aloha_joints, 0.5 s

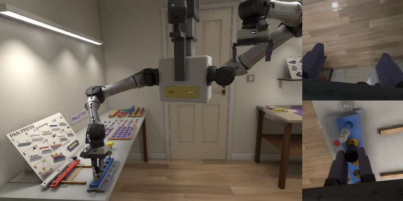R joints 70 52 -100 95 69 -58 30, 524 -299 867, 15 6 -99, 36 -93 0, 21. L joints -3 126 28 120 132 -90 41, 342 336 1348, 0 0 -100, 0 -100 0, 94. Torso joints 572. Base. Camera 1069 288 1333, -88 -44 -19, -44 90 -5
[-0.051, 2.193, 0.496, 2.100, 2.311, -1.572, 0.708, 1.00, 1.220, 0.899, -1.742, 1.664, 1.202, -1.014, 0.519, 0.22, 0.572, 0.000, 0.000, 0.000]

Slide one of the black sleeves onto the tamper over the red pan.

[-0.051, 2.193, 0.496, 2.100, 2.311, -1.572, 0.708, 1.00, 1.185, 0.879, -1.744, 1.622, 1.185, -0.982, 0.513, 0.17, 0.572, 0.000, 0.000, 0.000]
